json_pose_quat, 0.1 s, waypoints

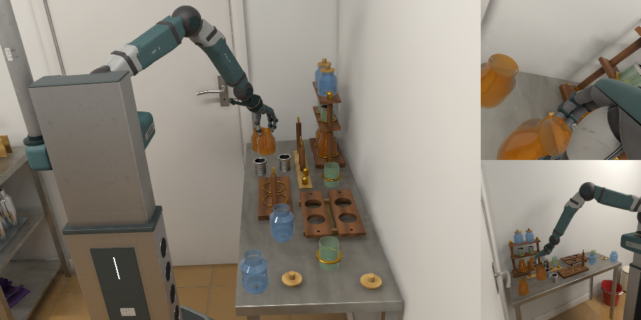R 526 -442 146, 0 -1 -100, 71 -70 1, 44, tips 15 17 124, 24 77 125, 7 76 125. Base. Camera -1188 -505 847, 90 9 -43, 6 -99 -9
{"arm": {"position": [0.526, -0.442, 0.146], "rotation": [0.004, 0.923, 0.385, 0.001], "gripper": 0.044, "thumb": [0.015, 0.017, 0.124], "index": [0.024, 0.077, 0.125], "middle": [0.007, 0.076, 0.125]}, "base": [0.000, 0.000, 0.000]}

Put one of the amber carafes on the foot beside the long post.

{"arm": {"position": [0.417, -0.456, 0.180], "rotation": [0.004, 0.936, 0.353, 0.001], "gripper": 0.029, "thumb": [0.016, 0.031, 0.122], "index": [0.024, 0.069, 0.124], "middle": [0.007, 0.069, 0.123]}}
